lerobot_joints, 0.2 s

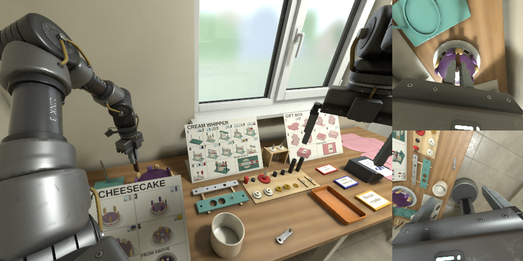R joints 151 -13 -144 73 -28 74 -170, 527 1 1168, 0 0 -100, 0 -100 0, 110. L joints -21 136 -27 105 -28 29 -130, 364 624 911, -1 0 -100, 94 35 -1, 11. Torso joints 633. Base. Camera 120 59 1357, 67 57 -47, 64 -77 0
{"right_j1.pos": 150.6, "right_j2.pos": -13.2, "right_j3.pos": -143.9, "right_j4.pos": 72.9, "right_j5.pos": -28.4, "right_j6.pos": 74.1, "right_j7.pos": -170.0, "right_grip.pos": 100, "left_j1.pos": -21.3, "left_j2.pos": 135.7, "left_j3.pos": -27.4, "left_j4.pos": 105.0, "left_j5.pos": -28.4, "left_j6.pos": 28.9, "left_j7.pos": -130.2, "left_grip.pos": 10, "t1.pos": 633.3, "forward.pos": 0.0, "left.pos": 0.0, "turn_left.pos": 0.0}

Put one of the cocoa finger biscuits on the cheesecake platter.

{"right_j1.pos": 150.4, "right_j2.pos": -13.1, "right_j3.pos": -143.9, "right_j4.pos": 72.8, "right_j5.pos": -28.4, "right_j6.pos": 74.1, "right_j7.pos": -170.0, "right_grip.pos": 100, "left_j1.pos": -28.4, "left_j2.pos": 135.8, "left_j3.pos": -15.6, "left_j4.pos": 100.2, "left_j5.pos": -32.7, "left_j6.pos": 30.7, "left_j7.pos": -126.7, "left_grip.pos": 9, "t1.pos": 633.7, "forward.pos": 0.0, "left.pos": -0.2, "turn_left.pos": 0.0}
